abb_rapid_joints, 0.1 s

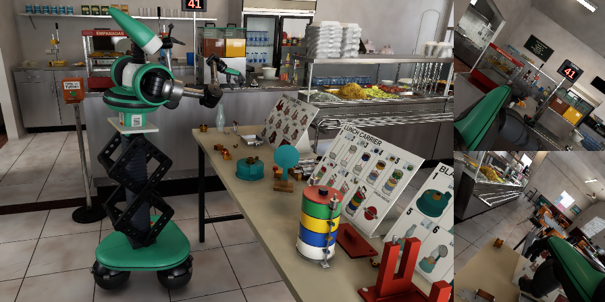R joints 77 7 -55 84 14 -101 62, 616 -6 289, 25 -7 -96, 93 -27 26, 39, tips 15 20 124, 24 74 125, 7 74 125, -10 40 66, -21 39 60. L joints 52 -6 -1 138 115 90 -112, 404 380 531, 90 40 -17, 36 -91 -21, 96, tips 15 12 123, 21 -106 124, 4 -106 125, -13 -107 122, -28 -104 102. Torso joints 293. Base. Camera -511 -1726 646, 49 80 -35, 85 -52 2
T_ROB_R: MoveAbsJ [76.7,7.2,-54.6,83.9,13.6,-100.6,61.7], vmax, fine, tool0;
T_ROB_R: g_MoveTo 38.6;
T_ROB_R: Set_thumb [14.7,20.0,124.1];
T_ROB_R: Set_index [24.2,73.6,125.2];
T_ROB_R: Set_middle [6.5,73.7,125.4];
T_ROB_R: Set_ring [-10.0,40.1,66.1];
T_ROB_R: Set_little [-21.4,39.2,59.6];
T_ROB_L: MoveAbsJ [51.8,-5.6,-1.2,138.5,115.3,90.2,-112.4], vmax, fine, tool0;
T_ROB_L: g_MoveTo 96.0;
T_ROB_L: Set_thumb [15.0,12.0,123.1];
T_ROB_L: Set_index [21.1,-105.7,124.2];
T_ROB_L: Set_middle [3.9,-106.2,125.3];
T_ROB_L: Set_ring [-12.6,-106.9,121.5];
T_ROB_L: Set_little [-28.1,-104.4,102.2];
Set_torso [292.8];
Set_base [0.0,0.0,0.0];

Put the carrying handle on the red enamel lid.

T_ROB_R: MoveAbsJ [76.5,6.9,-54.9,83.2,13.3,-100.0,61.9], vmax, fine, tool0;
T_ROB_R: g_MoveTo 38.2;
T_ROB_R: Set_thumb [14.5,20.3,124.2];
T_ROB_R: Set_index [24.3,73.8,125.3];
T_ROB_R: Set_middle [6.5,73.0,124.6];
T_ROB_R: Set_little [-21.4,39.3,59.4];
T_ROB_L: MoveAbsJ [51.7,-5.6,-1.1,138.5,115.4,90.2,-112.5], vmax, fine, tool0;
